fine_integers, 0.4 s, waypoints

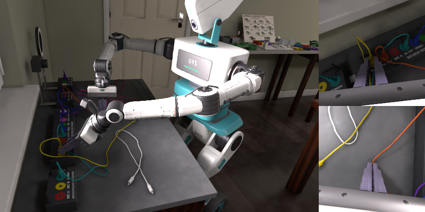R 490 -212 743, 12 23 -97, 88 -48 0, 3. L 736 -52 790, 54 -49 -68, -67 -74 0, 13. Base. Camera 961 666 1370, -61 -64 -47, -75 65 9
48951,-21160,74272,-25735,-15224,-3388,256,73649,-5167,78971,24636,-9540,10778,1261,0,0,0

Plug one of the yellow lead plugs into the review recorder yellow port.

48208,-21158,74273,-25713,-15239,-3369,0,73596,-5217,80004,24508,-9507,10883,0,-7,-1,-2
